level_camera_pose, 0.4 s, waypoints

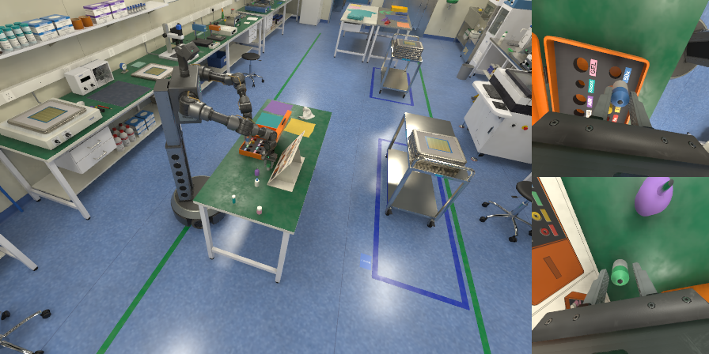R 90 1339 1514, 0 100 0, -94 0 34, 43. L -84 1252 1727, 0 100 0, -94 0 33, 29. Base. Camera 1377, 4 69 72, 100 -5 0
R523835629500600500406500534043 L479813682500600500406500533029 B500500500

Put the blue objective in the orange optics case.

L481822678501600500406500533026
